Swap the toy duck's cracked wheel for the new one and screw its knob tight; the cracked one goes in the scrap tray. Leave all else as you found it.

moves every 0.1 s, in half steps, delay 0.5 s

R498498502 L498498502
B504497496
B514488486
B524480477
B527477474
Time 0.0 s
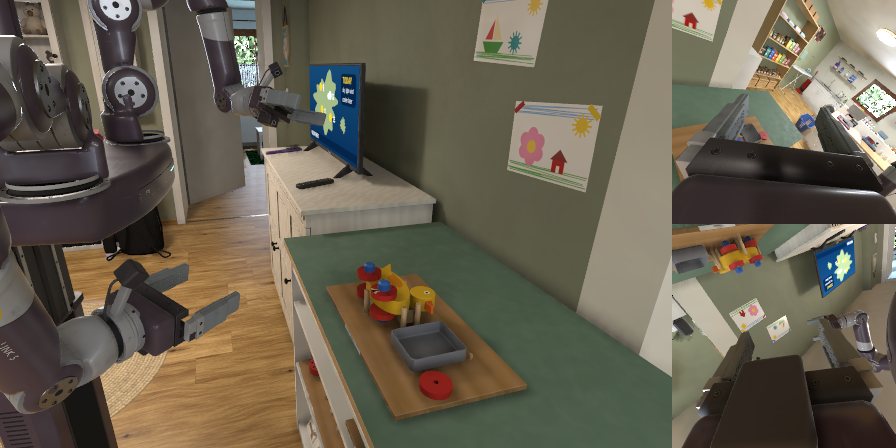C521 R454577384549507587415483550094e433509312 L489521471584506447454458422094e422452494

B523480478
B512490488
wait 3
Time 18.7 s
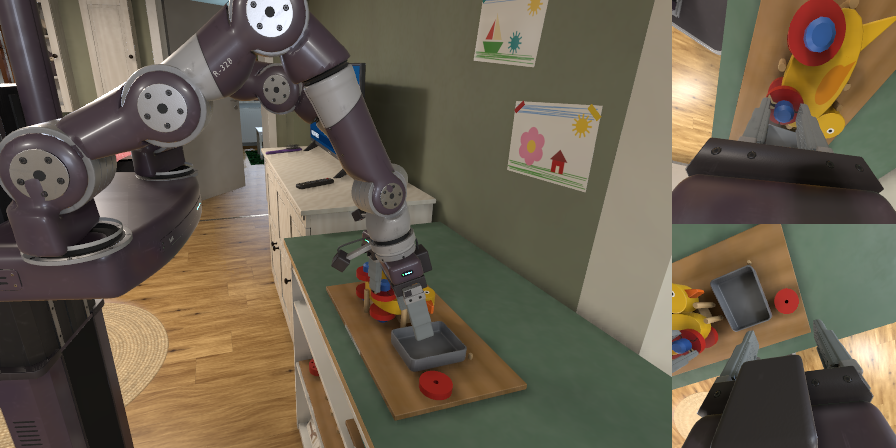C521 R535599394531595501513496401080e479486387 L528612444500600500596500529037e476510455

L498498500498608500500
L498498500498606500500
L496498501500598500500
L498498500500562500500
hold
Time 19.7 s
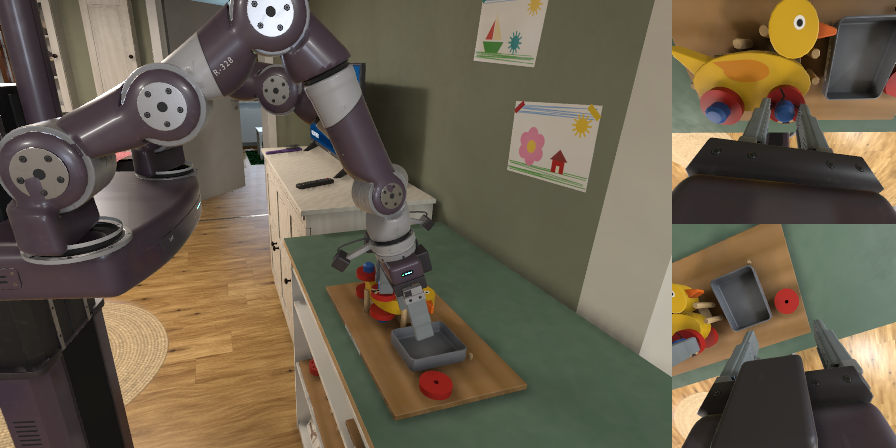C521 R535599394531595501513496401080e480486387 L528612443500600500504500400037e475511455

hold
hold
L498498500500454500500
L498498500500408500500
L498498500500394500500
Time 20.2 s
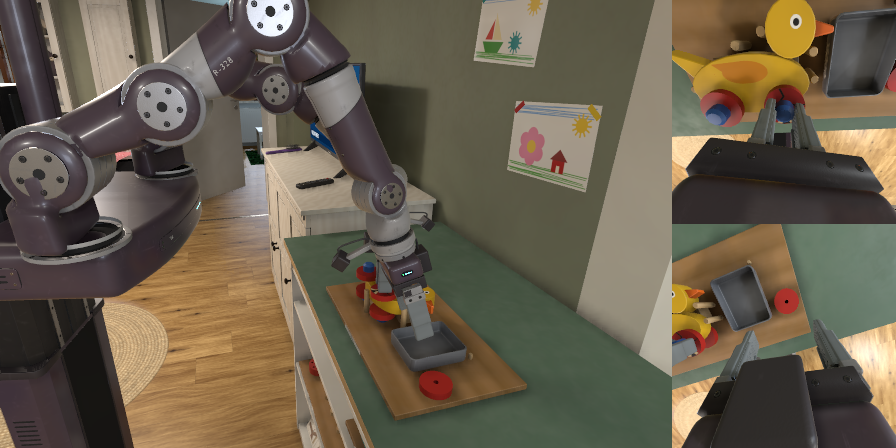C521 R535599394531595501513496401080e480486387 L528612443500600500504500400025e475510455

L498498502502392500500
L498498502502392500500
L498498500502392500500
L498498500502392500500
L498498500502392500500
L496498501500392500500
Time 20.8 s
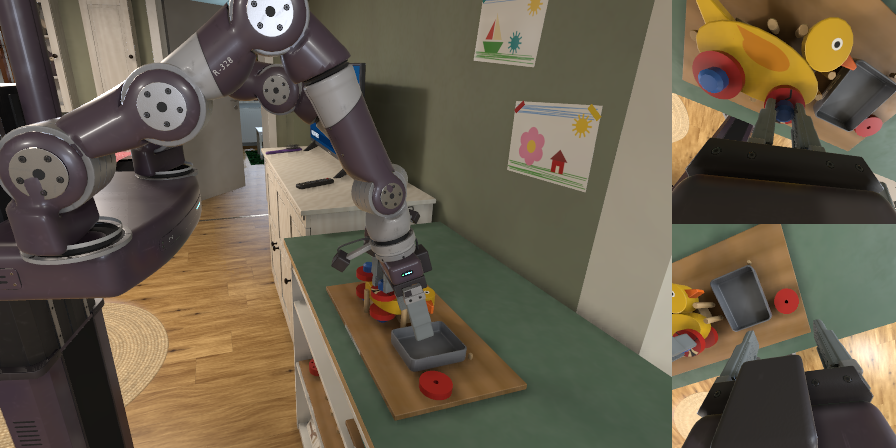C521 R535599394531595501513496401080e480486387 L528612443500600500572500430025e475510455

L496498501500392500500
L496498501502392500500
L498498500502392500500
L498498500500394500500
L498498500500392500500
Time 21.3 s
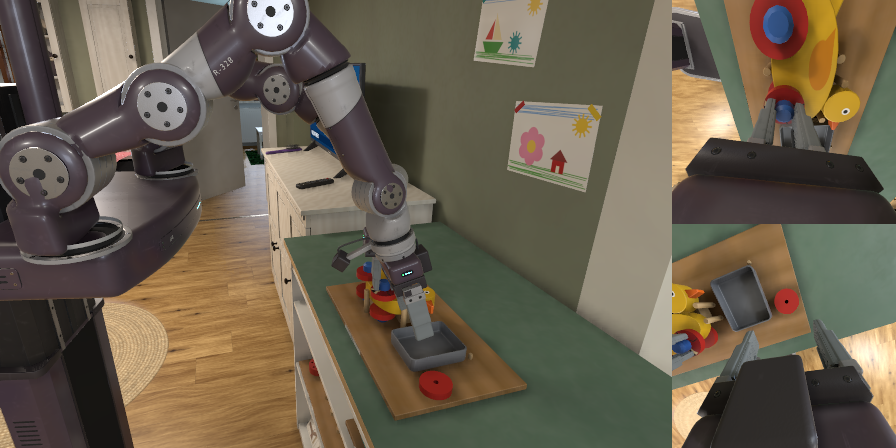C521 R535599394531595501513496401080e480486387 L528612443500600500593500536025e475510455

Re504502499 L496498501502392500500e496508501
L496498501502394500500
L498498500502394500500
L498498500502392500500
L498498500502392500500
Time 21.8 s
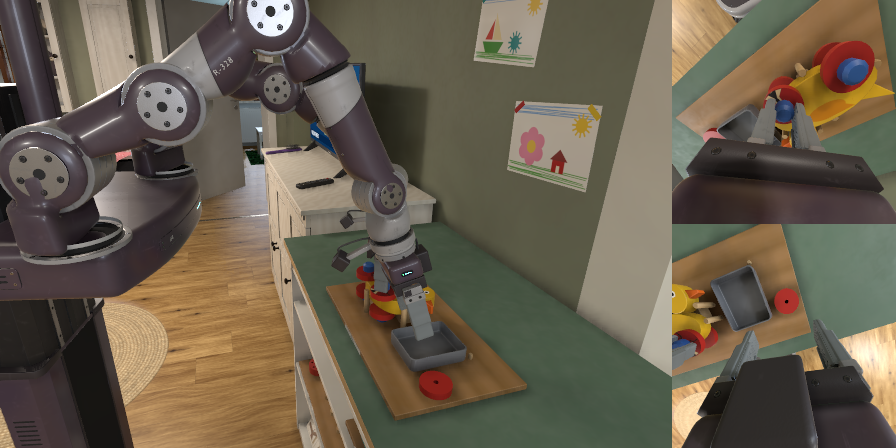C521 R535599394531595501513496401080e480486387 L528612444500600500527501596025e476510455

L498498500502394500500
L498498500502392500500
L498498500502392500500
L496498501502392500500
L496500501502392500500
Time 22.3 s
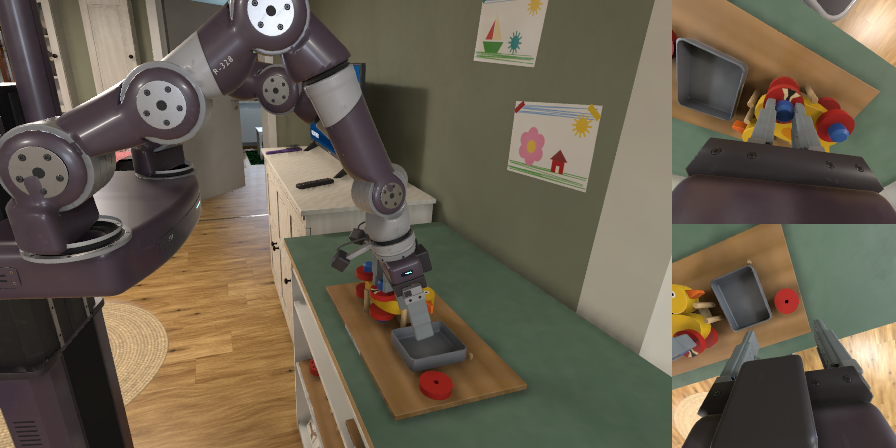C521 R535599394531595501513496401080e480486387 L528612443500600500424500565025e475510455

L498498500500392500500
L498498500500394500500
L498498500500402500500
L498498500500414500500
L498498500500444500500
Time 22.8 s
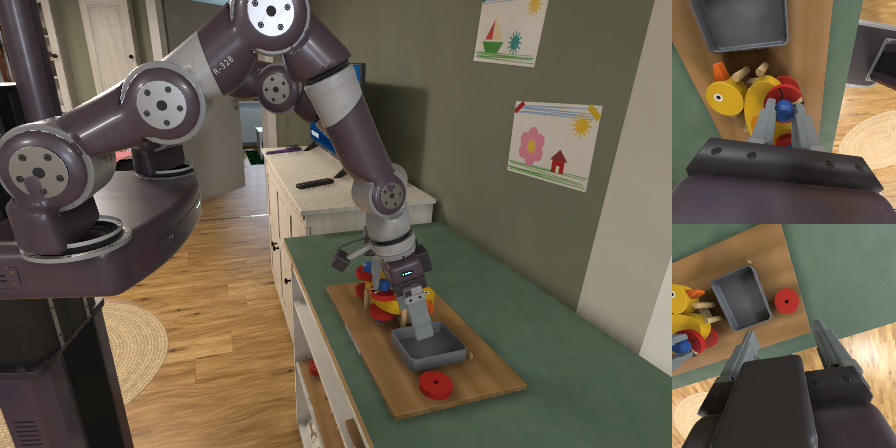C521 R535599394531595501513496401080e480486387 L528612444500600500402500478025e475510455

L498498500500472500512
L498498500500490500500
hold
L498498500
L498498500500508500500
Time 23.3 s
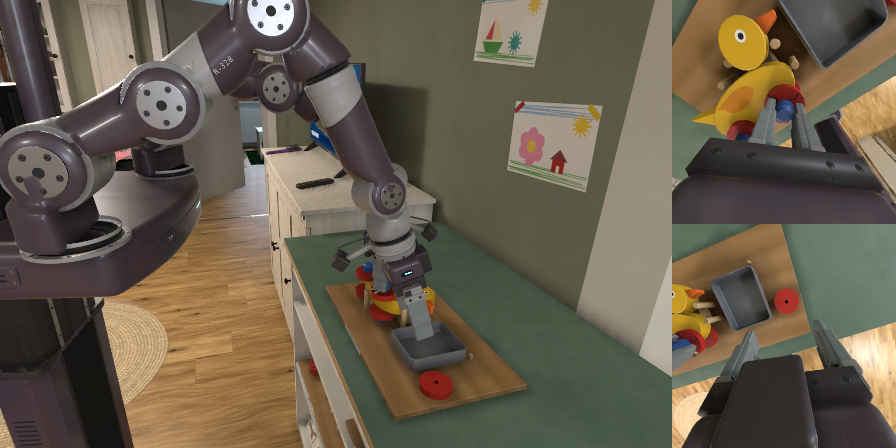C521 R535599394531595501513496401080e480486387 L528611443500600500450500413025e475510455

L498498500500546500500
L498498500500586500500
L498498500498604500500
L498498500498608500500
L496498501498606500500e500506500
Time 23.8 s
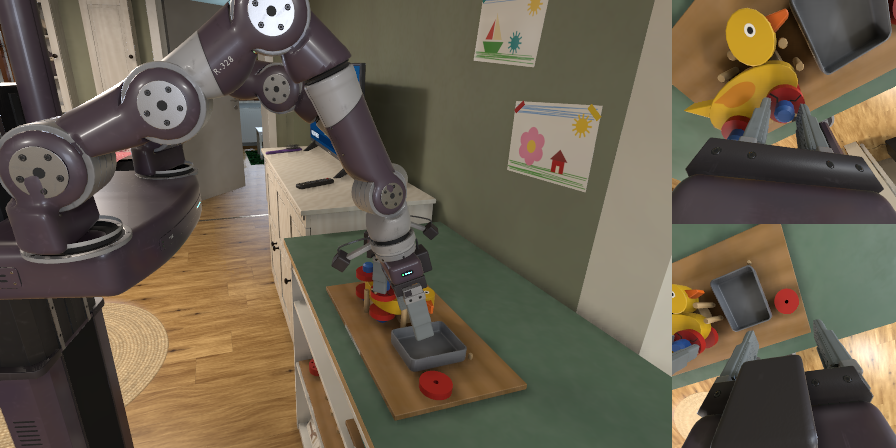C521 R535599394531595501513496401080e480486387 L528612444500600500452500412037e475510455

L496498501500608500500
L498498500500606500500
L498498500498606500500
L498500500498608502500
L498498500500608500500
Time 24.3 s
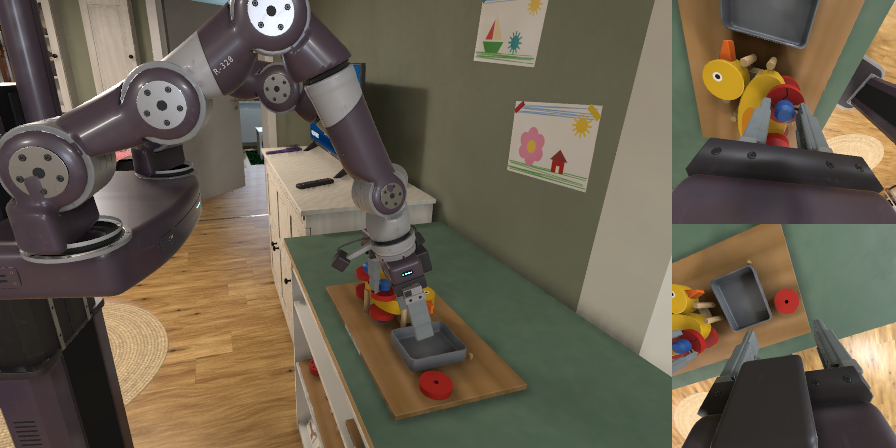C521 R535599394531595501513496401080e480486387 L528612444500600500400500497037e475510455

L498498500500608500500
L496498501498606500500
L496498501498606500500
L498498500500606500500
Re504502499 L498498500500608500500e498510500
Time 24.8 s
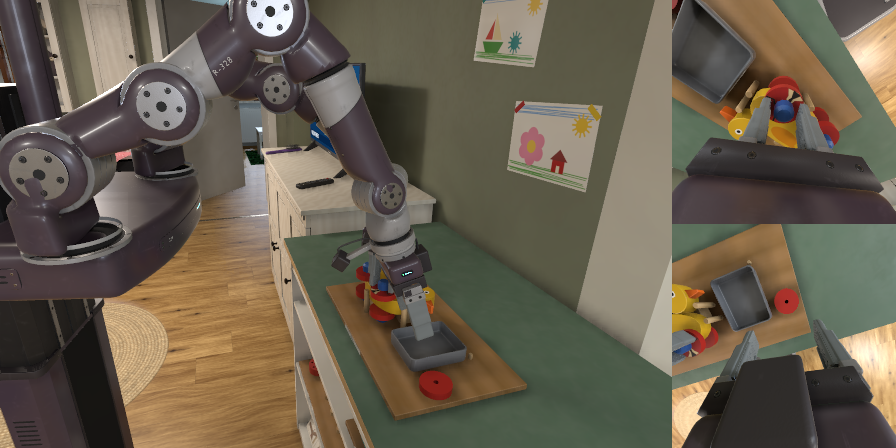C521 R535599394531595501513496401080e480486387 L528612443500600500438500578037e475510455

L498498500500608500500
L498498500500608500500
L498500500500606500500
L498498500498608500500
L498498500498606500500
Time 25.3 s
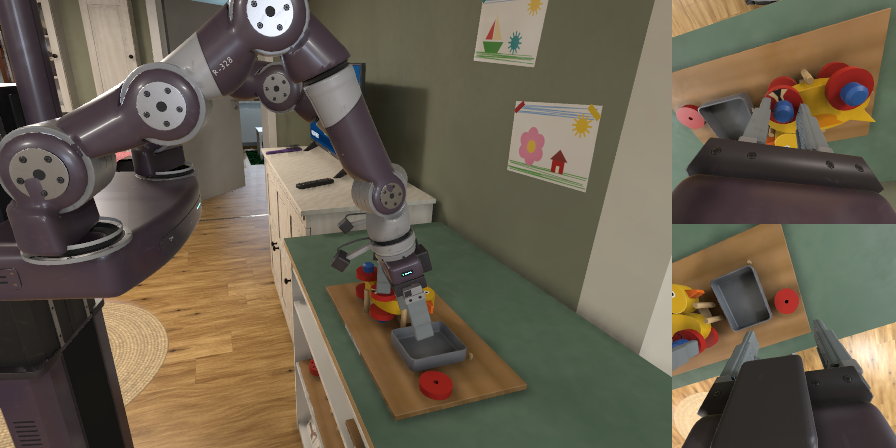C521 R535599394531595501513496401080e480486387 L528612444500600500534500594037e475510455

L496498501500608500500
L496498501500608500500
L498498500500608500500
L498498500500606500500
L498498500498608500500
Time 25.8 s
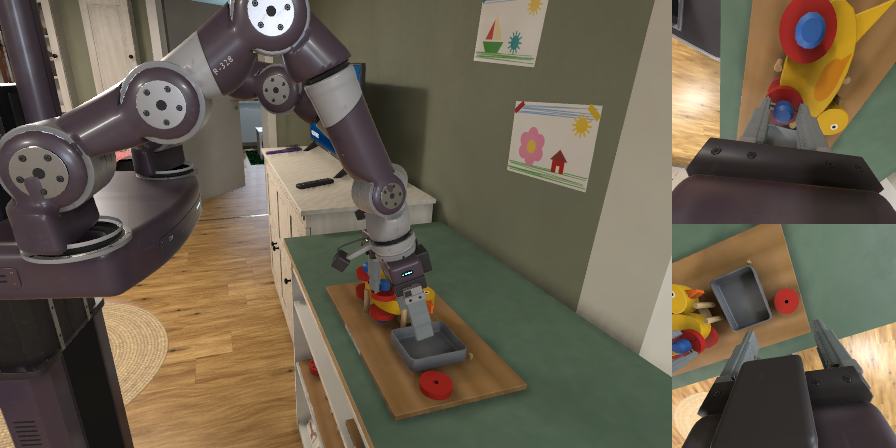C521 R535599394531595501513496401080e480486387 L528612444500600500600500509037e475510455

L498498500498606500500
L498498500500606500500
L498498500500600500500
L498498500498562500500
L498498500498520498500
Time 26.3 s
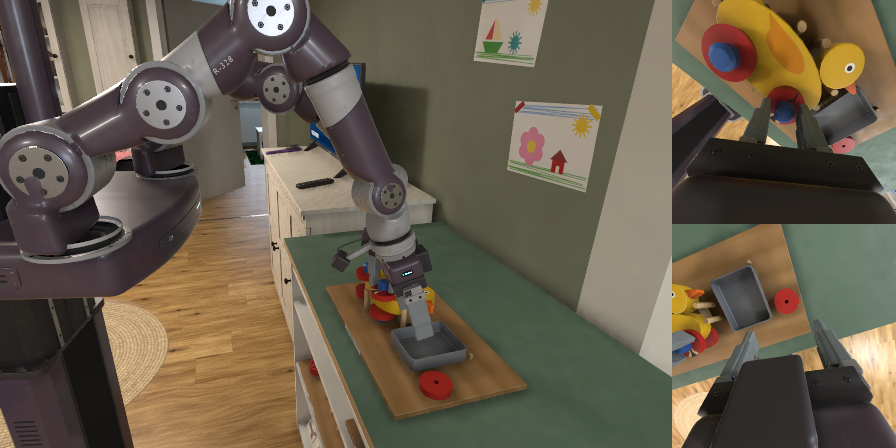C521 R535599394531595501513496401080e480486387 L528612444500600500567500425037e475510455

hold
L498498500500500500463
hold
hold
hold
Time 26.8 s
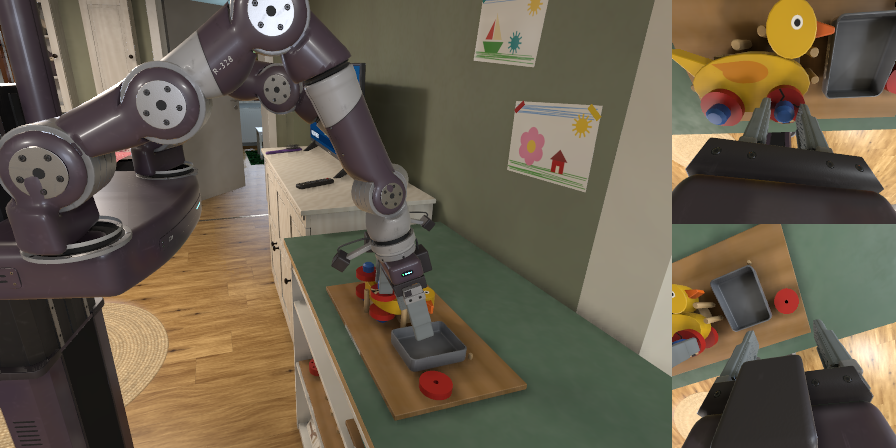C521 R535599394531595501513496401080e480486387 L528612444500600500504500400037e476510455

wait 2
L498498500500454500500
L498498500502408500500
L498498500502392500500e498506500
L498498500502394500500
L498498500502392500500
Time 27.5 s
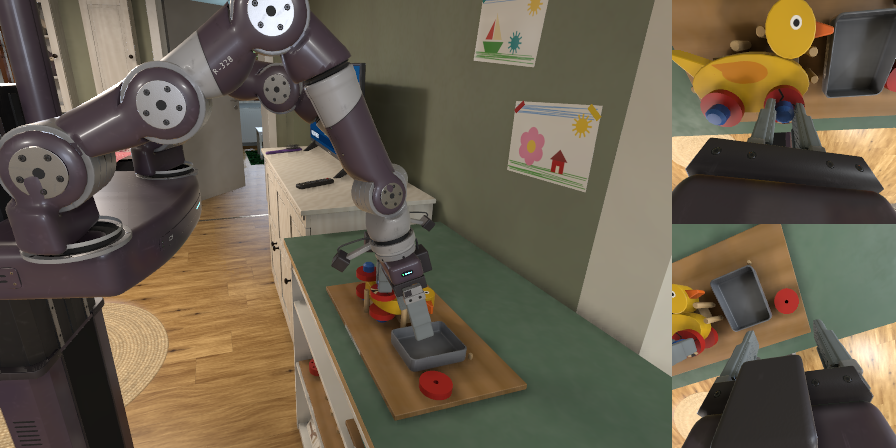C521 R535599394531595501513496401080e480486387 L528612443500600500504500400026e476510455

L498498500502392500500
L497498503502392500500
L497498503502394500500
L498498500502394502500
L498498500502392502500
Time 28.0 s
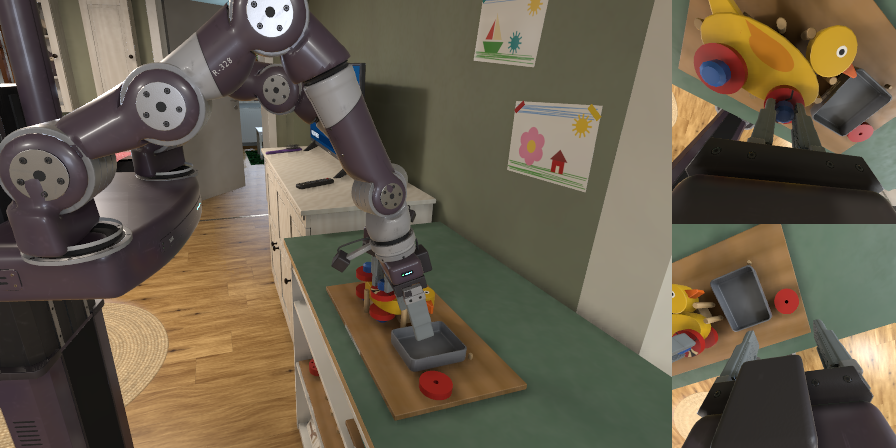C521 R535599394531595501513496401080e479486387 L528612443500600499578500438026e475510455

L498498500500390500500
L496498501500392500500
L496498501502392500500
L498498500502392500500
L498496502500392500500
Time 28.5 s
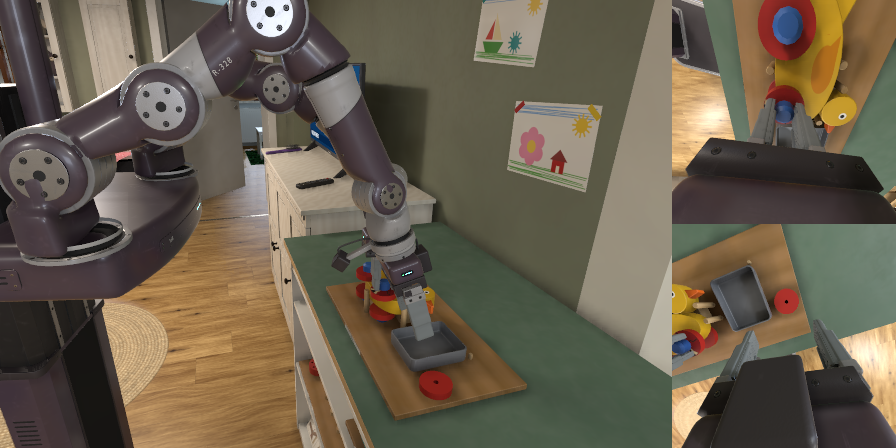C521 R535599394531595501513496401080e479486387 L528612443500600500589500545026e476510455

L498496502500392498500
Re504502499 L498498500502392500500e496508501
L498498500502394500500
L498498500502392500500
L498498500502392500500
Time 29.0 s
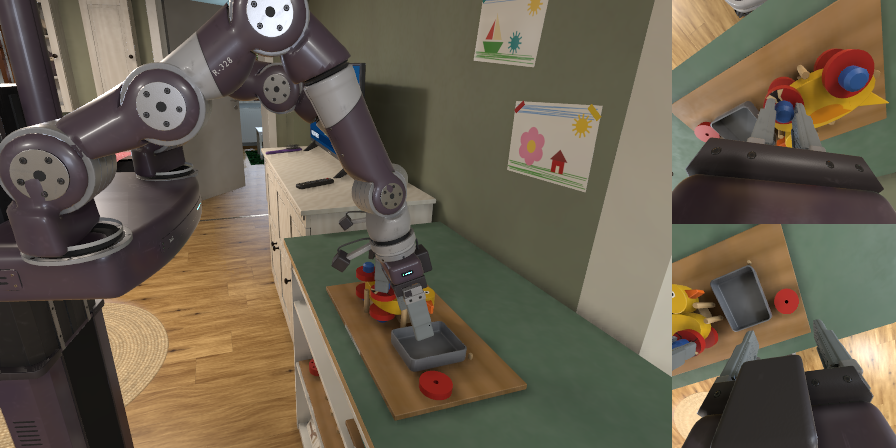C521 R535599394531595501513496401080e479486387 L528612443500600500517500598026e476510455

L498498500502392500500
L496498501502392500500
L496498501502394500500
L496498501502394500500
L498498500502392500500
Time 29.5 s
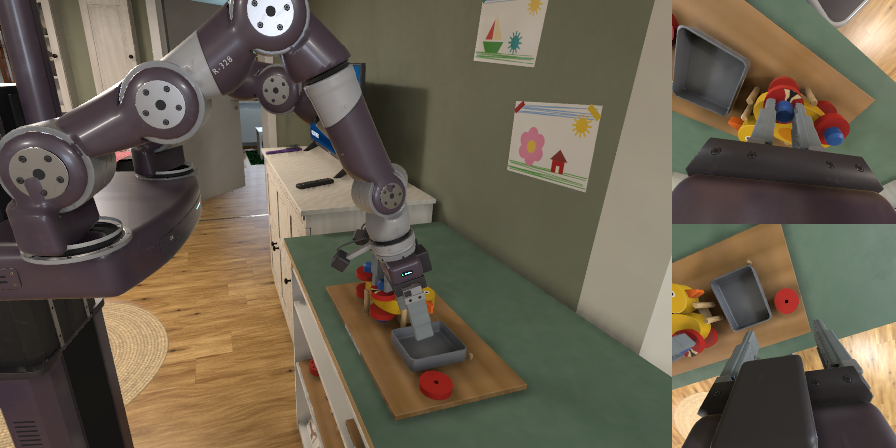C521 R535599394531595501513496401080e480486387 L528611444500600499424500565026e475510455

L498498500500394500500
L498498500500400500500
L498498500502414500500
L498498500500444500500
L498498500500472500512
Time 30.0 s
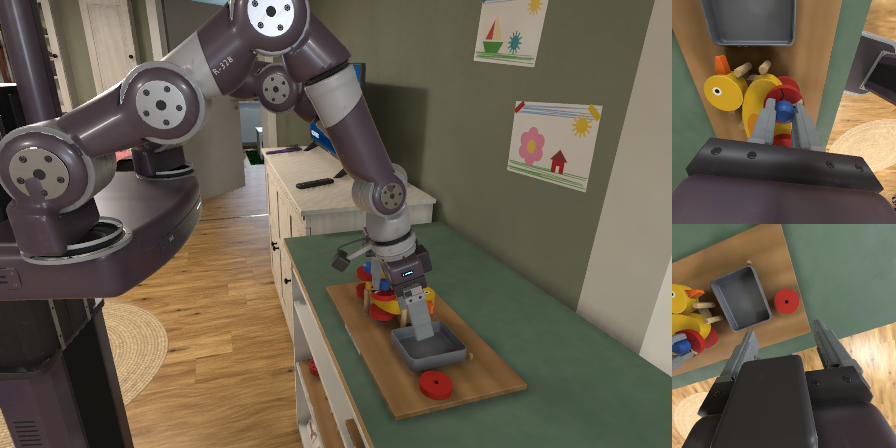C521 R535599394531595501513496401080e480486387 L528611444500600500405500469026e475510455

hold
L496498501500498500500
hold
L498496500500506500500
L498498500500540500500
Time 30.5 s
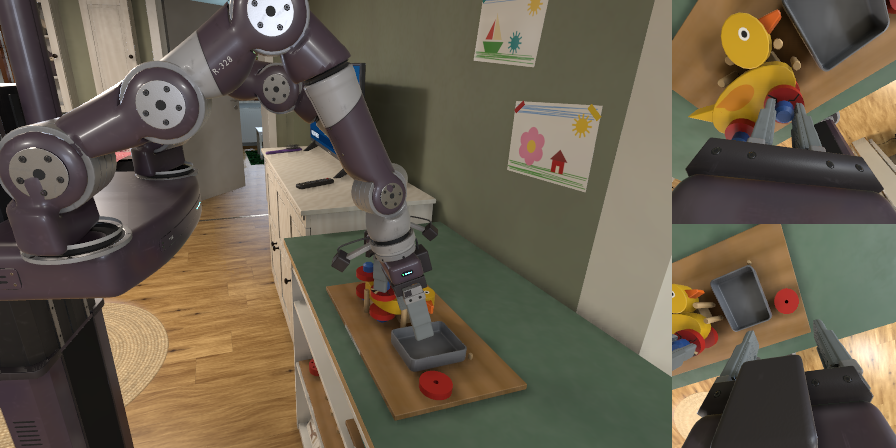C521 R535599394531595501513496401080e480486387 L528611443500600500451500413026e475510455

L498498500500578500500
L498498500500594500500
L498498500498594500500
L498498500498594500500
L496498501500596500500
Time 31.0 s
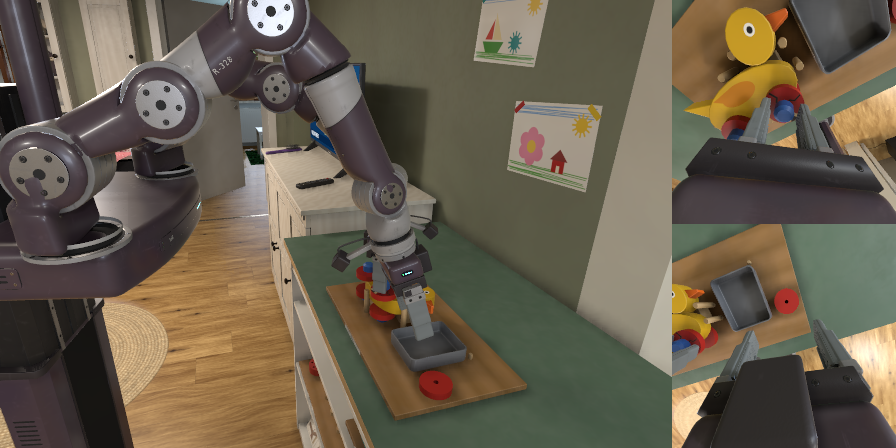C521 R535599394531595501513496401080e480486387 L528611444500600500449500414038e475510455

Re504502499 L496498501500598500500e498508500
L498498500498596500500
L498498500498596500500
L498500500500594500500
L498498500500596500500
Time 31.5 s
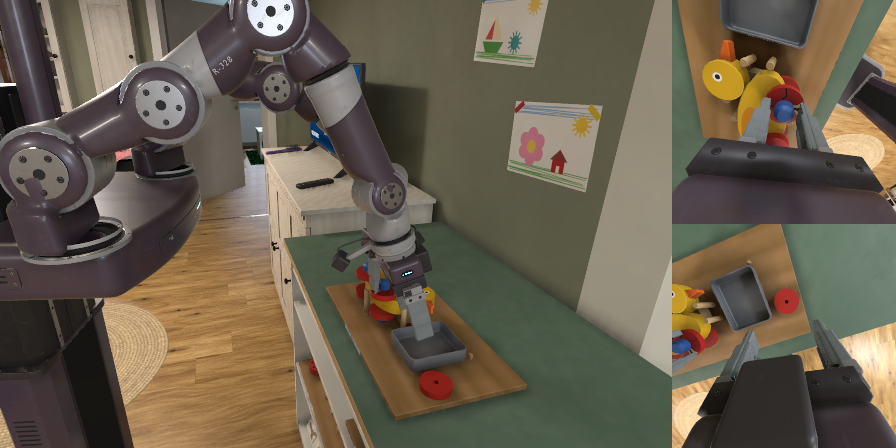C521 R535599394531595501513496401080e480486387 L528611444500600500401500485038e475509455

L498498500500596502500
L498498500500594500500
L496498501498588500500
L496498501498554500500
L498498500500518500500
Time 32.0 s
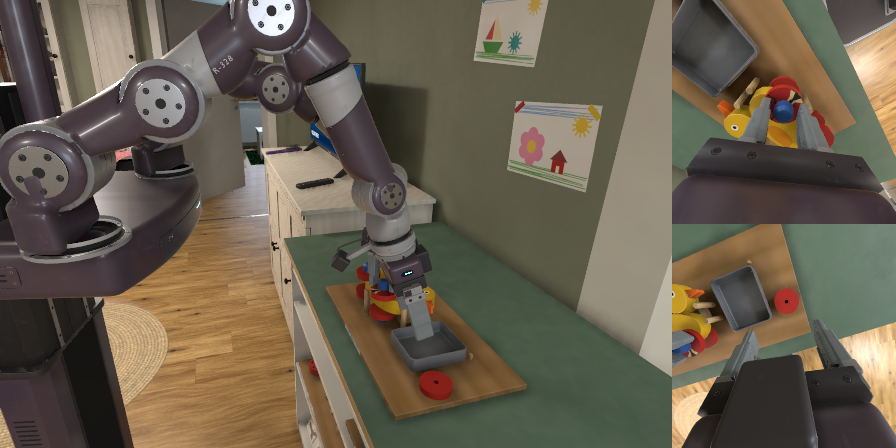C521 R535599394531595501513496401080e480486387 L528611443500600500428500570038e475510455

hold
L498498500500500500462
hold
hold
hold
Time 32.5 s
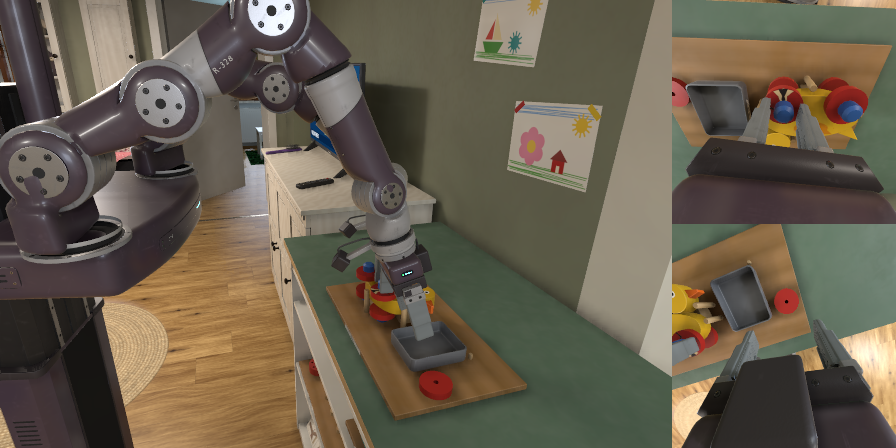C521 R535599394531595501513496401080e480486387 L528611444500600500490500600038e475510455

L498498500500492500500
L498498500500458500500
L498498500502424500500
L498498500502408500500
L498498500500404500500
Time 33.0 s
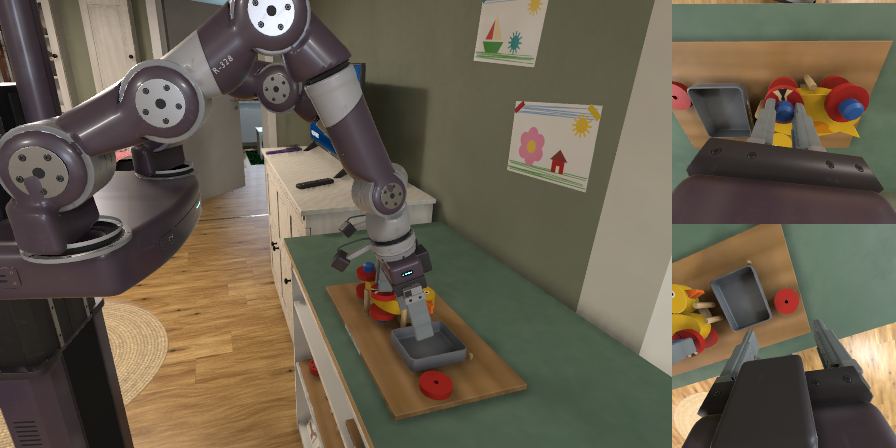C521 R535599394531595501513496401080e480486387 L528611443500600500490500599026e475510455

L498498500502404500500
L498498500502404500500
L498498500502406500500
L498498502502404500500
L496498501502406500500
